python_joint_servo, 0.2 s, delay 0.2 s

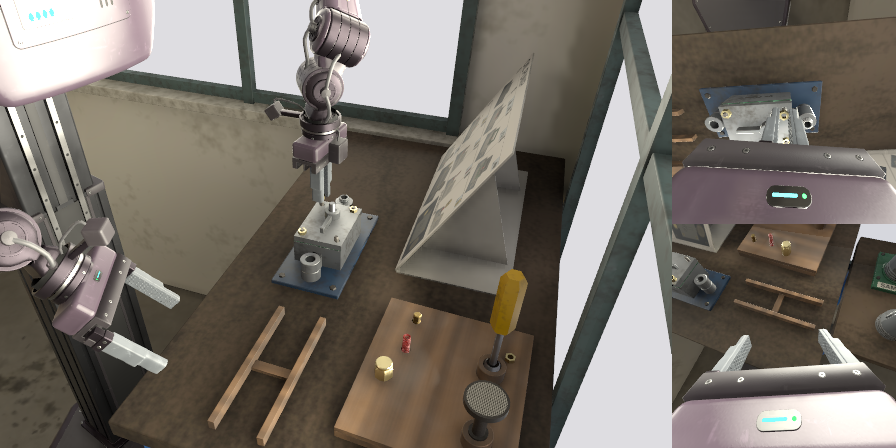R joints 45 71 -111 132 14 -34 -128, 328 -111 937, 52 44 -73, 64 -77 0, 98. L joints 64 78 -102 126 -61 -25 138, 282 293 909, 0 -1 -100, -11 99 -1, 12. Torso joints 859. Base. Camera 788 -380 1463, -46 66 -60, 82 58 0
right.servo_j([0.791, 1.241, -1.932, 2.310, 0.251, -0.592, -2.237])
right.gripper.move(0.098)
left.servo_j([1.110, 1.363, -1.773, 2.194, -1.058, -0.439, 2.407])
left.gripper.move(0.012)
torso.move(0.859)
base.move(0.000, 0.000, 0.000)

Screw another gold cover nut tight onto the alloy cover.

left.servo_j([1.091, 1.351, -1.781, 2.172, -1.030, -0.449, 2.389])
left.gripper.move(0.009)
